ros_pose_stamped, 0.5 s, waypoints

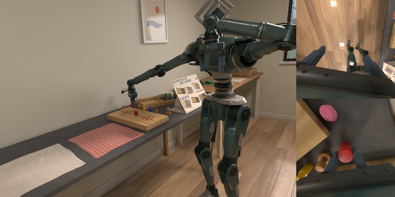R 443 -642 847, 0 -1 -100, -1 -100 1, 39. L 359 293 1222, 0 0 -100, 1 -100 0, 110. Base. Camera 996 1000 1336, -38 -89 -25, -91 41 -8
right_pose: {position: {x: 0.4434, y: -0.6424, z: 0.8474}, orientation: {x: 1.000, y: -0.003, z: -0.002, w: 0.005}}
right_gripper: {position: 0.0388}
left_pose: {position: {x: 0.3591, y: 0.2928, z: 1.2221}, orientation: {x: 1.000, y: 0.005, z: 0.000, w: 0.001}}
left_gripper: {position: 0.1100}
base: {forward: 0.0000, left: 0.0000, turn_left: 0.000}

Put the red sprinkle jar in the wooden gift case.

right_pose: {position: {x: 0.4423, y: -0.6471, z: 0.9002}, orientation: {x: 1.000, y: -0.003, z: 0.000, w: 0.006}}
right_gripper: {position: 0.0354}
left_pose: {position: {x: 0.3589, y: 0.2926, z: 1.2220}, orientation: {x: 1.000, y: 0.005, z: 0.000, w: 0.001}}
